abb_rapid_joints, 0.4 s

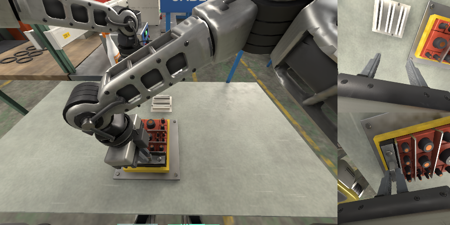R joints 110 -13 -106 103 -70 80 19, 249 71 83, 0 -24 -97, 100 -1 0, 12. L joints 116 21 -123 80 -61 73 -43, 511 120 134, 0 0 -100, -100 1 0, 60. Torso joints 410. Base. Head 0 49. Camera 118 0 420, 66 0 -75, 0 -100 0
T_ROB_R: MoveAbsJ [109.5,-13.0,-105.8,102.6,-69.8,80.3,19.0], vmax, fine, tool0;
T_ROB_R: g_MoveTo 11.6;
T_ROB_L: MoveAbsJ [115.5,21.5,-122.8,80.3,-61.4,73.4,-43.0], vmax, fine, tool0;
T_ROB_L: g_MoveTo 60.0;
Set_torso [409.7];
Set_base [0.0,0.0,0.0];
Set_head [0.1,48.7];

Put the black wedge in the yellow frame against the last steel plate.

T_ROB_R: MoveAbsJ [109.4,-13.0,-105.9,102.6,-69.9,80.3,19.0], vmax, fine, tool0;
T_ROB_R: g_MoveTo 26.6;
Set_base [-0.2,0.0,0.0];
